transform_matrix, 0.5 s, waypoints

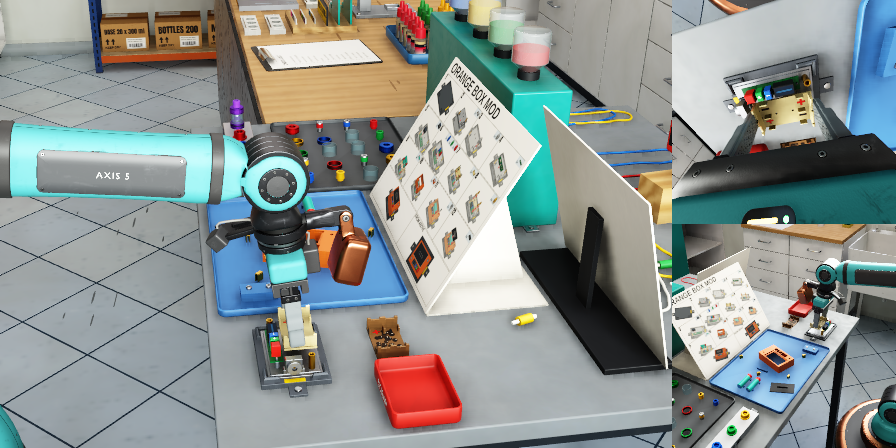R 438 26 54, 10 0 -99, -4 100 0, 75. Camera 354 -1066 756, 11 89 -45, 99 -12 1
matrix: -0.994 -0.040 0.100 0.438 -0.040 0.999 0.002 0.026 -0.100 -0.002 -0.995 0.054; gripper: 0.075

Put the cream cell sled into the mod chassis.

matrix: -0.994 -0.040 0.105 0.438 -0.039 0.999 0.007 0.027 -0.105 0.002 -0.994 0.031; gripper: 0.065
